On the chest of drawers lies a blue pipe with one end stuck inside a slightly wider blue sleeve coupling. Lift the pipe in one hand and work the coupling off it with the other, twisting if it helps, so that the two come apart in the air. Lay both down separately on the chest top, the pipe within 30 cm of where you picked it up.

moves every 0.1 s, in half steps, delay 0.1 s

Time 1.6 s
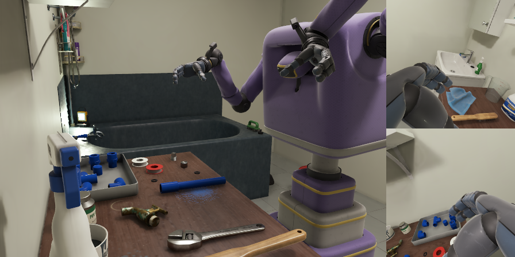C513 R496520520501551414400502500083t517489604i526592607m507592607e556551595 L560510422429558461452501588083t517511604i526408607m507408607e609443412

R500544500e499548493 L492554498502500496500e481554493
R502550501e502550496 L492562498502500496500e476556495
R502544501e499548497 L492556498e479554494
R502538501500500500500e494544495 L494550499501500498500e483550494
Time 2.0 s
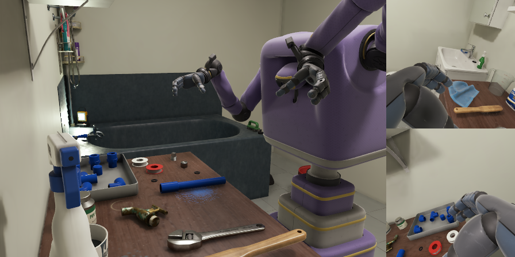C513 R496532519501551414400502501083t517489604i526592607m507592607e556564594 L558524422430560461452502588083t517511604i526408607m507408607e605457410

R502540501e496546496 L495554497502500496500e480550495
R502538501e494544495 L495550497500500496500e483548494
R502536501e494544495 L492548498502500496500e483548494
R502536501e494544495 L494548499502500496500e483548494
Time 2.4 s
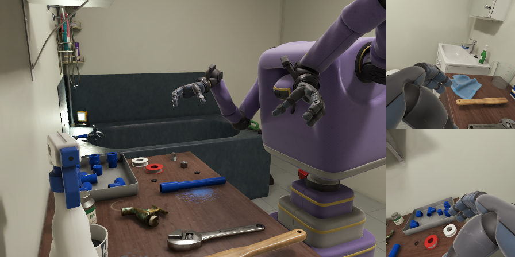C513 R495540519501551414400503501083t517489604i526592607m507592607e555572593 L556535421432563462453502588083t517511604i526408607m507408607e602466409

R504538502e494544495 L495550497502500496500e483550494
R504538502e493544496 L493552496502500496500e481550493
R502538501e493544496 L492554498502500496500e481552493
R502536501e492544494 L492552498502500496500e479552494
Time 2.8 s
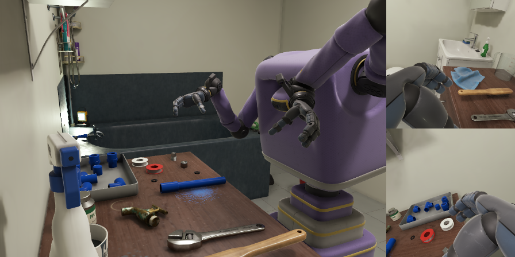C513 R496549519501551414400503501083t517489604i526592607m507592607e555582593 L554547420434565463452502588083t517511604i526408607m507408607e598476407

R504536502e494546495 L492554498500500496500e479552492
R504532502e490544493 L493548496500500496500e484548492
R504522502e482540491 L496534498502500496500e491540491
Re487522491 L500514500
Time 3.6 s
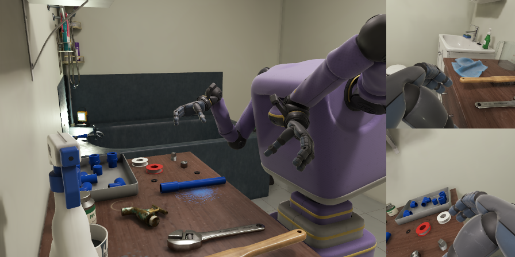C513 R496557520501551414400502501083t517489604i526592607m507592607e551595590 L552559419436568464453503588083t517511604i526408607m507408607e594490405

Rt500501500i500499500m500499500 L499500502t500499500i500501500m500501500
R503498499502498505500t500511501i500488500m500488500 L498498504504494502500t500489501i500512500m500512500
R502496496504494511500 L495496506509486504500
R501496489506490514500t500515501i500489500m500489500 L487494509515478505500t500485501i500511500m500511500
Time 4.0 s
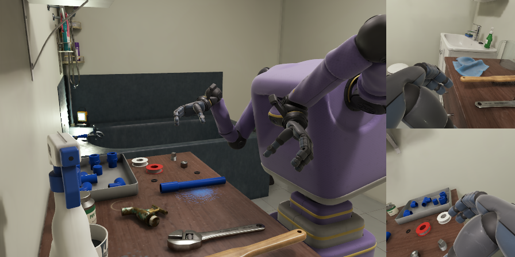C513 R496557519501552414400499498070t517497605i526583607m507583607e551595591 L551559420437568462448499585070t517503605i526417607m507417607e593490405

R501494485507488517500t500513500i500489500m500489500 L481494511520474505500t500487500i500511500m500511500
R502494483506488519500t500502500i500499500m500499500 L479494512521472506500t500488500i500512500m500512500
R502492483508488520500t501514499i500490499m500494499 L479492512521470508500t500494500i500510500m500510500
R501492485508488520500t500504500i500495500m500495500 L479492512522470509500t500496500i500505500m500505500
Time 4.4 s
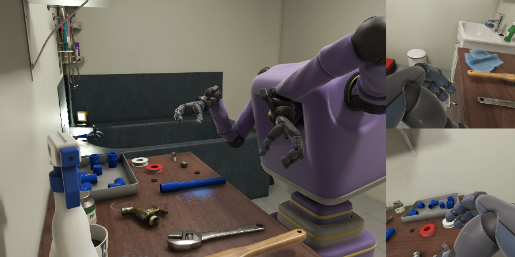C513 R496556516501556417401487490055t517506606i526576607m507576607e550594592 L547559422442571460433486573046t517490606i526429607m507429607e592491406

R501494485508488520500 L479494512522472509500t500494499i500503499
R502494483508488520500t500510499i500492499m500495500 L479494512521472508500t501479496i500513496m500507498
R502494483508488520500t502528493i500480495m500489498 L479494512521470508500t500495500i500506499m500503500
R502494483508488520500t500498500i500499500m500499500 L479494512521470508500t500505501i500498501m500498501
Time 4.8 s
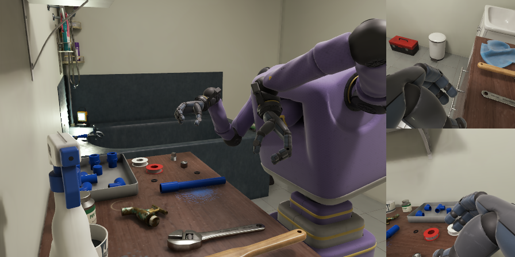C513 R496556512499562421406472479028t517522604i526565606m507565606e546591594 L542558424447574459419469550023t517476604i526437605m507437605e590492406

R504494484508488520500i500504501m500504501 L479494512521472506500i500495501m500495501
R504492484508488520500 L479494512521472506500
R502492483508488520500 L479494512521472508500
R502494483508488520500 L479494512521472508500e491504504
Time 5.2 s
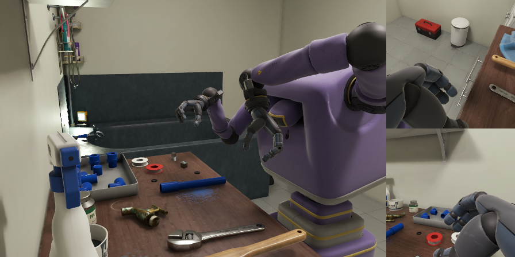C513 R496555508497566425413461470040t517513605i526568607m507568607e543590594 L537557426451578460413460528038t517486606i526433606m507433606e588494407

R502494483508488520500t500498500 L479494512521470508500t500501500
R502494483508488520500t500499500 L479494512522470509500
R502494483508488520500 L479496512522472509500
R502494483508488520500 L479496510521472508500
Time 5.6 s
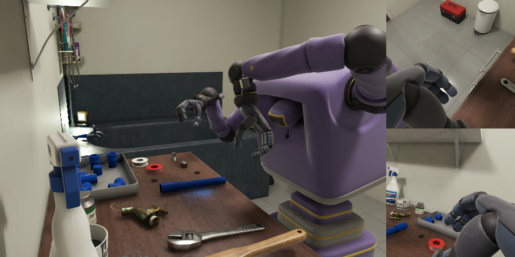C513 R496554504493570429423451459042t517511605i526569607m507569607e540587595 L532557429455581462412452501039t517487606i526433606m507433606e587495407

R504492484508486520500 L479496510521470508500
R504492484508486520500 L479496512521470508500
R502494483508488520500 L479498510521472506500
R502494483508488520500 L479498512521472506500e492508503
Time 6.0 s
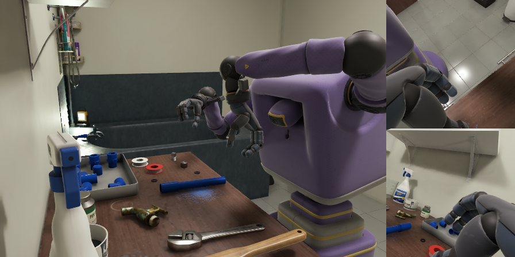C513 R496553501490573432436443449042t517511605i526569607m507569607e536584596 L527556431459584465418449474039t517487606i526433606m507433606e586498407

R501492485506488519500 L479498510521470508500
R504494484506488519500 L479498512521470508500
R504494484508488520500 L478500509522472509500
R502494483508488520500 L478500509521472508500
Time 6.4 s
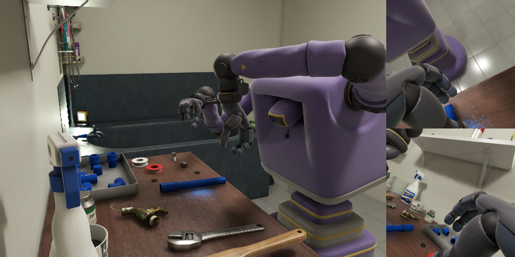C513 R496553497485574435450438440042t517511605i526569607m507569607e532581595 L522557433461587470430451448039t517487606i526433606m507433606e585500406

R502492483508488520500 L479500510521470508500
R504494484508488520500 L479502510521470508500
R504494484508488520500 L479504510521470508500
R504494484508488520500 L481504511522472509500e501514494
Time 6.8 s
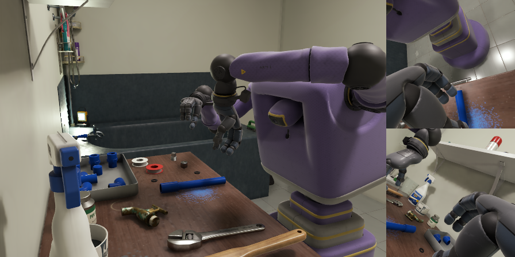C513 R496552493479576438466435432042t517511605i526569607m507569607e529577595 L517558435462589475447457427039t517487606i526433606m507433606e585504405

R502494483508488520500 L482504509523472507500e504514493
R502494483508488520500 L480506508521470508500e501516494
R504492484508488520500 L480508508521470508500
R504494484508488520500 L483510507521472508500
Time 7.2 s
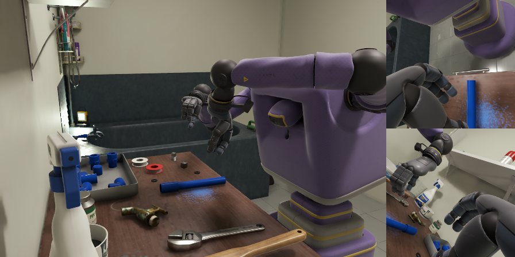C513 R496551489473576441482436426042t517511605i526569607m507569607e525573593 L512560437462590481468468411039t517487606i526433606m507433606e586506403

R504494484508488520500 L483512507521472508500
R504494484508488520500 L485514508521472508500
R504494484508488520500 L487514507523470507500
R504494484508488520500 L488516505523470507500
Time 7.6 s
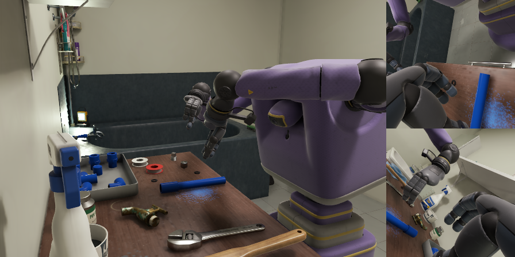C513 R496550485467575443499439421042t517511605i526569607m507569607e521569592 L508563438460591487490482402039t517487606i526433606m507433606e588511400

R504494484508488520500 L489518504521470508500e512520488
R501494485508486520500 L491520504521470508500e514516489
R501494485508488520500 L494520504521472508500
R504494487508488520500 L497516501521472508500
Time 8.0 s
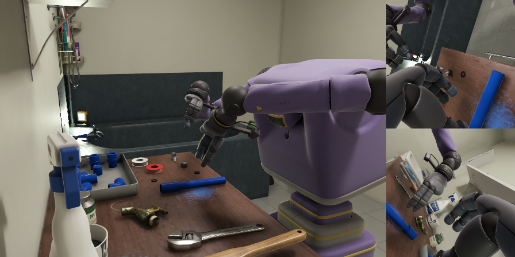C513 R496550482461573444516445418042t517511605i526569607m507569607e518564590 L505568439457590493514499401039t517487606i526433606m507433606e592515397

R504496491506488519500 L498514499521472508500
R503496495506490514500 L499508502517476506500
R501496498505494512500 L501504503512484504500
L502500501505492503500
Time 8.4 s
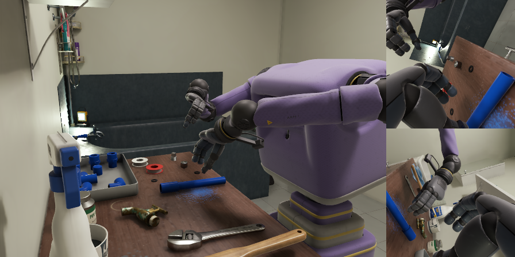C513 R496549479457571444529452417042t517511605i526569607m507569607e516560589 L504571439453588496532513406039t517487606i526433606m507433606e597519394

R502498501
hold
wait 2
R504496502
R505494503500498500500 L503494504
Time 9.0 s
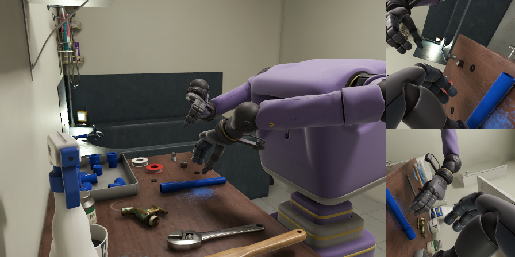C513 R496549479456570444530453417042t517511605i526569607m507569607e516560588 L504571439453588497534515407039t517487606i526433606m507433606e598520394

L504494504
hold
hold
hold
L500508504
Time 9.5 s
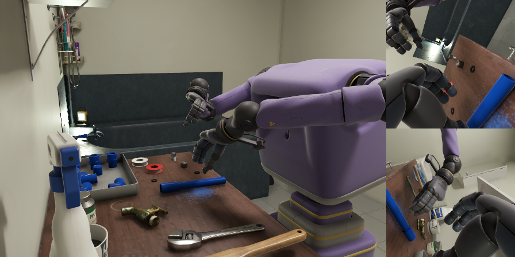C513 R496549479456570444531453417042t517511605i526569607m507569607e515559588 L505571439453588497534515407039t517487606i526433606m507433606e598519394

L499524506
L501538507500502500500
L502544505e486524506
L502540505500502500500e488520505
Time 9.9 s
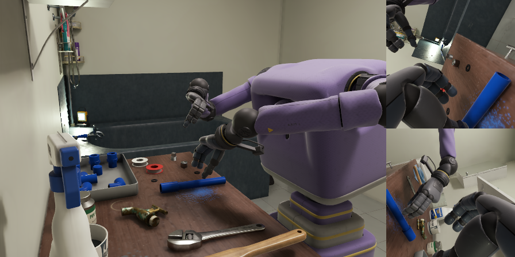C513 R496549479456570444531453417042t517511605i526569607m507569607e515559588 L504576440453588497533515407039t517487606i526433606m507433606e597522394

L501530503
L501520503
L501508503
L504502502
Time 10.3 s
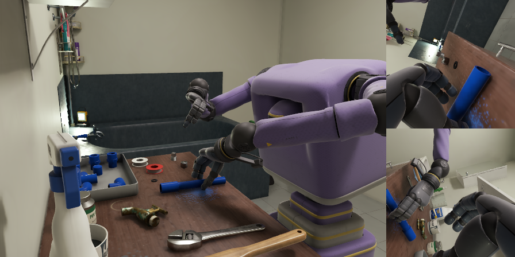C513 R496549479456570444531453417042t517511605i526569607m507569607e515559588 L504584441453588497533515407039t517487606i526433606m507433606e595526395

L504500502
hold
hold
L501500503t501495500i500505500m500505500
L501502503
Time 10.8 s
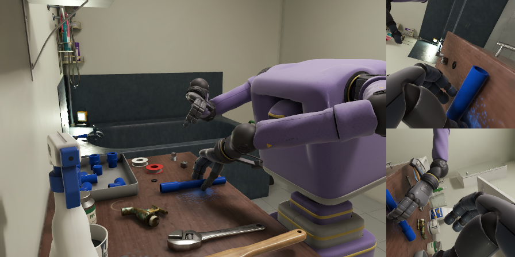C513 R496549479456570444531453417042t517511605i526569607m507569607e515559588 L504584441453588497533515407039t516487606i526433606m507433606e595526395

L504504502i500505500m500505500
L503506504t501495500i500505500m500505500
L503506504i500505500m500505500
L503508504t502495500i500505500m500505500
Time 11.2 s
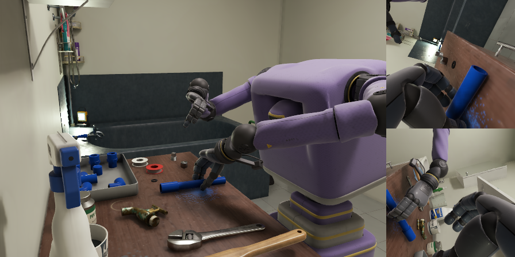C513 R496549479456570444531453417042t517511605i526569607m507569607e515559588 L504585441453588497533514407029t515483606i526439606m507439606e595526395

Lt502495500i500505500m500505500
R500498500 Lt503495500i500505500m500505500
R499500493 Lt503495500i500505500m500505500
R495500482 Lt503494500i500505500m500505500
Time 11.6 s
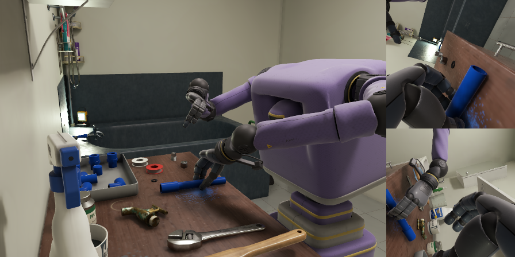C513 R496549479456570444531453417042t517511605i526569607m507569607e515559588 L504585441452588497533514407020t514481606i526445606m507445606e595526395

R492504462500502500500 Lt503499500i500505500m500499500
R486508446 L504504502t503495499i500502499m500501499
R486510439 L504492502t503488497i500506497m500503498
R486508439 L504470504501500503500t504481495i500510496m500505498
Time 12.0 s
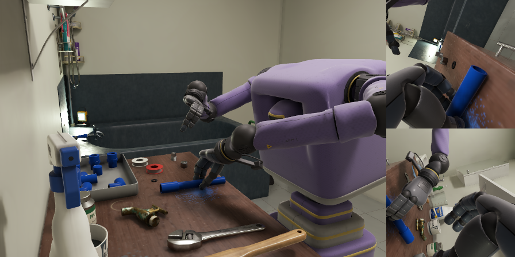C513 R494551470456571444530453417042t517511605i526569607m507569607e515559581 L504585441453588497533515407018t514480606i526446606m507446606e595526395

R487508440 L503434517506498514500t502484496
R488508443499502502500 L503410530509494527500t501488497i500508497m500504499e521468490
R488506452 L501420538509492531500e513464495
R491506464 L502444541510494529500e507468499
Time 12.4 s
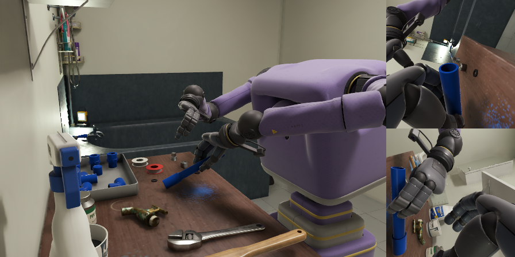C513 R490554456455570445529453417042t517511605i526569607m507569607e516558568 L504571445441581500533523408015t516477605i526447606m507447606e599522393

R494502477 L501466534508496524500e498472504
R498500486 L501480525507496517500t500490498e493480505
R500496496 L502488514504498511500
R502498501 Lt499490498
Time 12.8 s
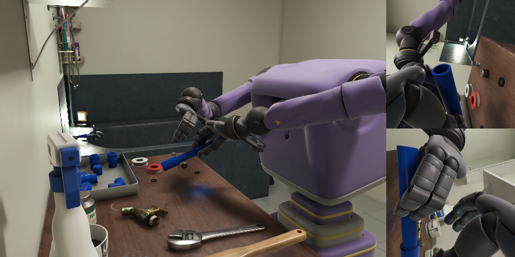C513 R489554451455570445529453417042t517511605i526569607m507569607e516556562 L503564451429570502531534411015t516477605i526447606m507447606e599514393

hold
hold
hold
hold
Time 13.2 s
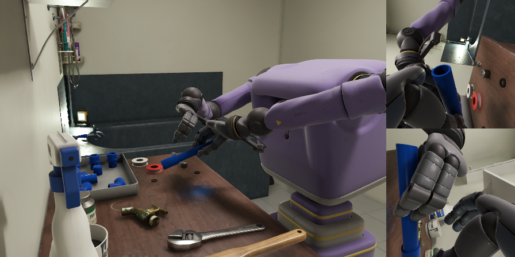C513 R489554451455570445529453417042t517511605i526569607m507569607e516556562 L503564451428570502531534411015t516477605i526447606m507447606e599514394

L504498506
R500498504
hold
L502498505
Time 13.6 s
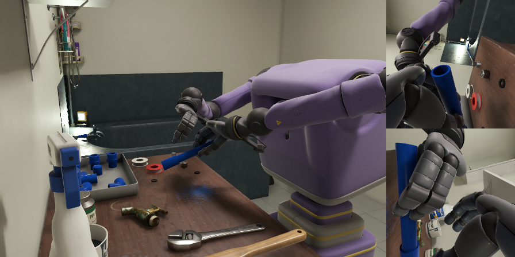C513 R489555451455570445529453417042t517511605i526569607m507569607e516556562 L503564451428570502531534411015t516477605i526447606m507447606e599513394

Lt498489497
R504500502501502498500
R502506501502502492500
R498514499503502486500
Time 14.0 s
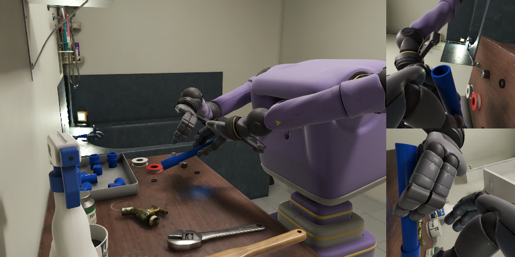C513 R489555451456571445528453416042t517511605i526569607m507569607e517556562 L503564452428570502531534411015t515477605i526447606m507447606e599513394

R495526497506502479500
R492536494509504473500
R491538491509504469500
R489536490508504470500
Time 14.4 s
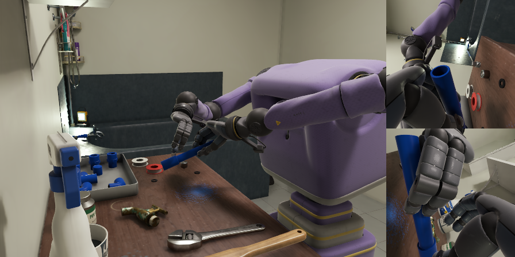C513 R487562450468581451518454413042t517511605i526569607m507569607e517556559 L503564452428570502531534411015t514477605i526447606m507447606e599513394

R491530491506504479500
R495522493504502487500
R496514494
R496506498
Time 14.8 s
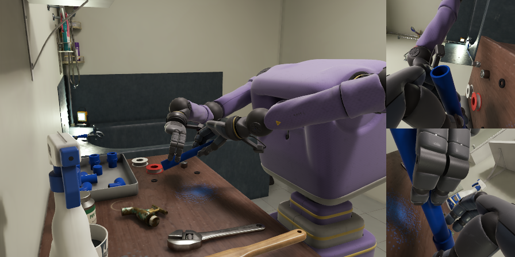C513 R485569448480587455509456411042t517511605i526569607m507569607e519555554 L503564451428570502531534411015t514477605i526447606m507447606e599513394

R500500500
hold
hold
hold
R497500505t500505500i500495500m500495500
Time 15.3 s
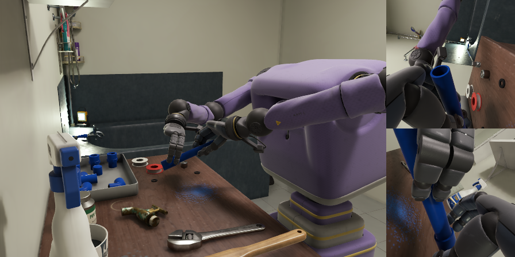C513 R485570447479587455509456411042t517511605i526569607m507569607e519555553 L503564452428570502531534411015t514477605i526447606m507447606e599513394

R492500507
R492500507t500505500i500494500m500494500
R496498504t500504500i500494500m500494500
Rt500504500i500494500m500494500
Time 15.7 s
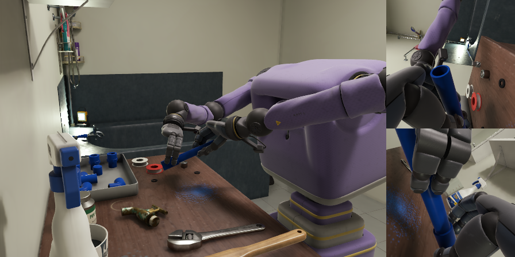C513 R483571448479587455509456411032t517516606i526563607m507563607e519555553 L503564451428570502531534411015t514477605i526447606m507447606e599513394

Rt500504500i500494500m500494500
Rt500504500i500494500m500494500
Rt500499500i500499500m500494500
Rm500494500
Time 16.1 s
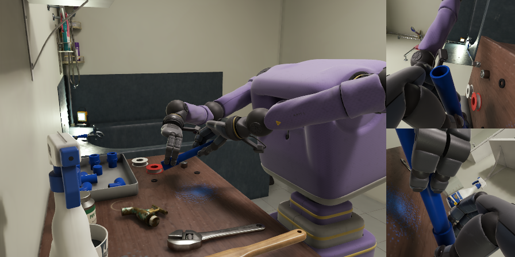C513 R483571448479587455509456411024t517518606i526557607m507557607e519555553 L503564451428570502531534411015t514477605i526447606m507447606e599513394

Rt501520495i500487494m500492497
Rt504540483i500475486m500485493
Rt507550471i500468478m500480490
hold
